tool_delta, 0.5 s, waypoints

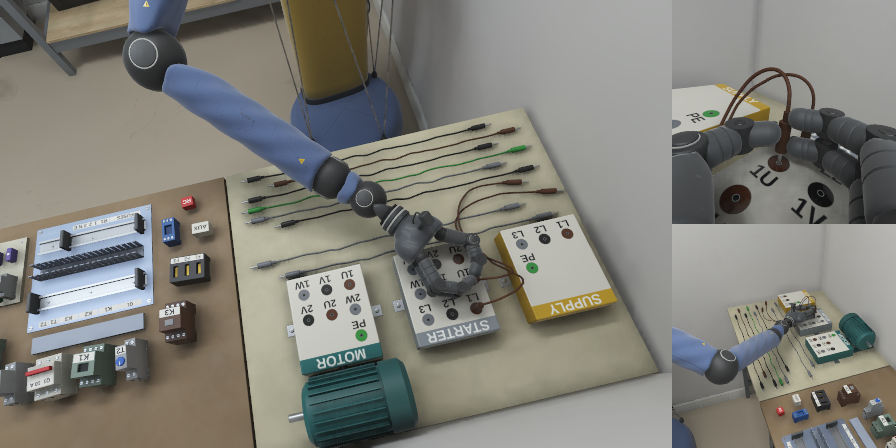R 200 759 198, 75 8 -65, -64 -10 -76, 5, tips 0 -14 158, 15 13 160, -15 14 160. Camera 846, -8 92 39, 100 9 0

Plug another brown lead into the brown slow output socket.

R498500499500500501495t500504498i500496498m500496498
